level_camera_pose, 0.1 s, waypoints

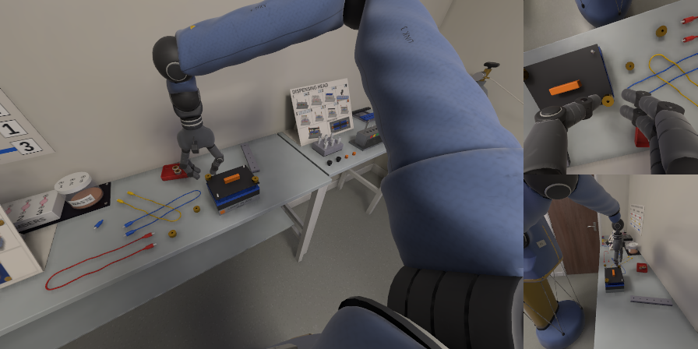R -205 445 522, 0 100 0, -99 0 -17, 33, tips 0 -28 177, 15 27 178, -15 27 178. Base. Camera 592, 0 66 75, 100 0 0
R449611381500600500401500483033t500500500i500500500m500500500 B500500500

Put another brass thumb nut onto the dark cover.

R438610363500600500424500435033i500501500
